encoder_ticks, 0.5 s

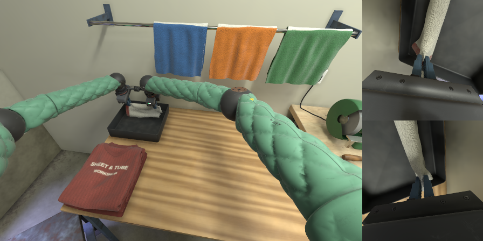R joints 78 -1 -95 50 66 -70 -24, 1003 170 897, 32 -5 -95, 94 -14 32, 8. L joints 73 39 -83 67 71 -64 -67, 1028 343 898, 32 -4 -95, -94 13 -32, 7. Torso joints 765. Base. Head 0 41. Camera 154 5 1531, 75 0 -67, 0 -100 0
2940,2032,971,2622,2794,1247,1776,8,2878,2488,1105,2813,2857,1325,1285,7,765,0,0,2048,2049,2515

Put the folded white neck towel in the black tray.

2923,2069,962,2740,2762,1230,1861,5,2854,2548,1093,2918,2834,1335,1341,5,766,0,0,2048,2051,2516
